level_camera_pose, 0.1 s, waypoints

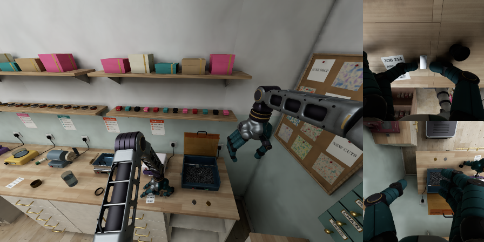R 366 515 502, 0 100 0, -100 0 9, 106, tips 0 -69 232, 37 66 234, 0 66 234, -37 66 234. L -179 1110 595, 0 100 -1, 100 0 -10, 32, tips 0 32 208, 37 -164 206, 0 -28 210, -37 -164 206. Camera 1117, 0 51 86, 100 0 0
R592629376500600500400500509106t500500500i500500500m500500500r500500500 L455777399500600499600500490032t500500500i500500500m500500500r500500500

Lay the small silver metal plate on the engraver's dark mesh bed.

L455778399500600500600500491032m500499500
